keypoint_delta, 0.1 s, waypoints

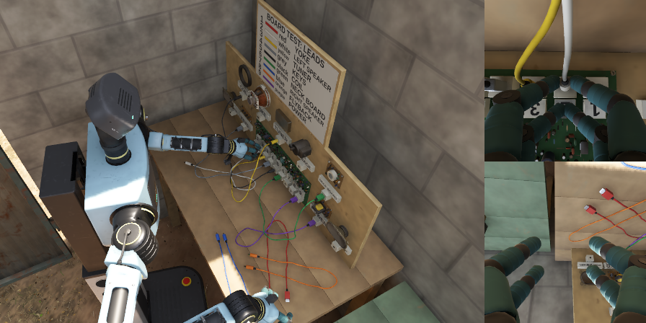R 98 1112 426, 48 82 31, -54 0 84, 50, tips 19 -33 131, 19 33 131, -19 33 131, -19 -33 131. L 56 1242 1169, 74 54 40, -47 0 88, 8, tips 19 12 131, 19 -12 131, -19 -6 131, -19 5 131. Base. Camera 1318, 0 75 66, 100 0 0

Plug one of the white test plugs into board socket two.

R499500500503499496498499504t500500501i500500500m500501500r500500500 L500498499503500495497500509t500472483i500540471m500536469r500463468 B500500500
